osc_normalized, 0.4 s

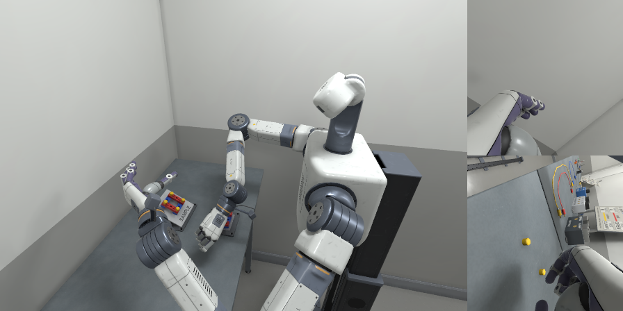R 454 97 71, 57 4 -82, -4 100 3, 13, tips 17 27 106, 18 67 107, 6 43 74, -10 40 66, -21 39 60. L 543 188 426, 3 -99 13, -99 -5 -14, 96, tips 15 12 123, 21 -106 124, 4 -106 125, -13 -107 122, -28 -104 102. Camera 204 693 784, 19 -86 -48, -97 -22 0

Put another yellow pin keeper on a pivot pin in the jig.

[-0.072, 0.470, -0.162, 0.000, -0.002, 0.330, 0.72, 0.000, 0.000, 0.000, 0.000, 0.000, 0.000, 0.000, 0.000, 0.000, 0.000, 0.000, 0.000, 0.000, 0.000, 0.000, 0.000, 0.000, 0.000, 0.000, 0.000, 0.000, -1.00, 0.000, 0.000, 0.000, 0.000, 0.000, 0.000, 0.000, 0.000, 0.000, 0.000, 0.000, 0.000, 0.000, 0.000, 0.000]
